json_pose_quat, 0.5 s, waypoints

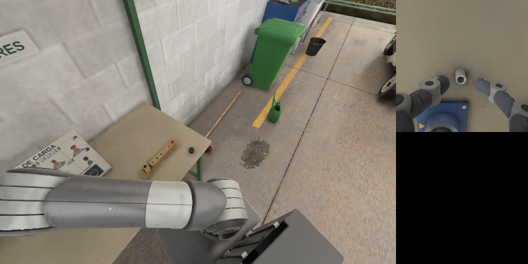R 447 431 49, 6 2 -100, 94 33 7, 35, tips 0 -30 175, 30 117 163, 0 28 178, -30 124 157. Base. Camera 1 115 942, 50 -34 -80, -57 -82 0
{"arm": {"position": [0.447, 0.431, 0.049], "rotation": [0.021, 0.578, 0.816, 0.026], "gripper": 0.035, "thumb": [0.000, -0.030, 0.175], "index": [0.030, 0.117, 0.163], "middle": [0.000, 0.028, 0.178], "ring": [-0.030, 0.124, 0.157]}, "base": [0.000, 0.000, 0.000]}

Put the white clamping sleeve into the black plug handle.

{"arm": {"position": [0.448, 0.432, 0.032], "index": [0.030, 0.122, 0.159]}}
